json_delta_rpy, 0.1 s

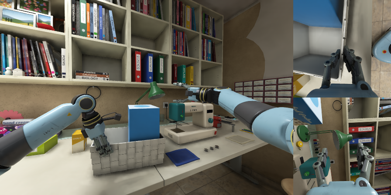R 772 106 358, 45 89 9, -4 -8 100, 82. L 482 351 100, 35 -15 -93, -77 -62 -19, 5. Head 23 1. Camera 163 35 341, 92 39 -2, 39 -92 0

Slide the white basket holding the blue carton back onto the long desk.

{"left": {"position": {"x": -7.6, "y": -4.1, "z": 0.0}, "rotation": {"roll": -0.4, "pitch": -0.1, "yaw": 1.5}, "grip": 0.00}}
